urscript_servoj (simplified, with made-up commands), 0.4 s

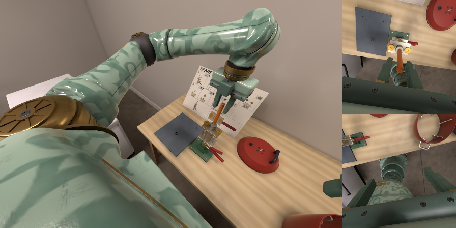R joints 145 42 -105 129 161 -101 111, 306 -149 430, 0 0 -100, 0 -100 0, 110. L joints 99 35 -78 108 141 -127 -64, 441 134 341, 0 -1 -100, -5 -100 1, 30. Torso joints 348. Base. Camera 118 56 622, 47 47 -75, 71 -70 0
right: servoj([2.5303, 0.7297, -1.8358, 2.2459, 2.8061, -1.7643, 1.9363])
right: rq_move(0)
left: servoj([1.7279, 0.6083, -1.3622, 1.8765, 2.4639, -2.2180, -1.1227])
left: rq_move(186)
set_torso([0.348])
set_base([0.000, 0.000, 0.0000])

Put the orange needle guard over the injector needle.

right: servoj([2.5307, 0.7287, -1.8353, 2.2462, 2.8064, -1.7637, 1.9371])
left: servoj([1.8902, 0.7319, -1.3752, 1.9628, 2.6713, -2.2653, -1.1030])
set_base([0.000, 0.000, 0.0001])
